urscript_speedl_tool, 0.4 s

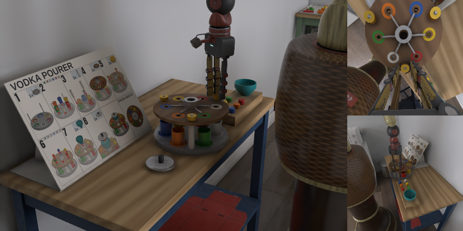R 135 487 1271, 1 100 1, -48 0 88, 34. Camera 1448, 0 41 91, 100 1 0

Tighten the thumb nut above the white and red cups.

speedl(in_tool([-0.001, 0.000, -0.001, -0.02, 0.01, -2.24]), a=5)
rq_move(190)
